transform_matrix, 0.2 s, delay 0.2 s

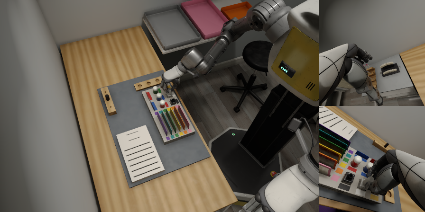R 376 -445 95, 3 -1 -100, 92 -40 3, 11, tips 16 36 134, 25 63 135, 7 64 135, -12 47 60. L 647 223 557, 0 0 -100, -100 0 0, 104, tips 9 10 133, 25 -112 135, 7 -113 135, -11 -113 131. Base. Camera 920 199 1156, -34 -46 -82, -81 59 0
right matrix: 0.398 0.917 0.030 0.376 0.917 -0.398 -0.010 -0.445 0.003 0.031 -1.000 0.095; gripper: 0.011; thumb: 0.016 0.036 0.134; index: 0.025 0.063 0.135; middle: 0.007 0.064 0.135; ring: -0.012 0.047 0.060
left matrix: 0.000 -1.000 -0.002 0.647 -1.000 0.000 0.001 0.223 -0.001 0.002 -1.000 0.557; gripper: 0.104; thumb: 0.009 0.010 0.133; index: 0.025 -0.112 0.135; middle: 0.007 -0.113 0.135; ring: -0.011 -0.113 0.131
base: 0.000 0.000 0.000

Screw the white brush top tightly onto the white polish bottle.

right matrix: 0.907 0.421 0.009 0.377 0.421 -0.906 -0.029 -0.443 -0.004 0.030 -1.000 0.095; gripper: 0.000; thumb: 0.011 0.052 0.128; index: 0.024 0.055 0.132; middle: 0.006 0.057 0.132; ring: -0.011 0.046 0.060
left matrix: 0.000 -1.000 -0.002 0.648 -1.000 0.000 0.001 0.224 -0.001 0.002 -1.000 0.557
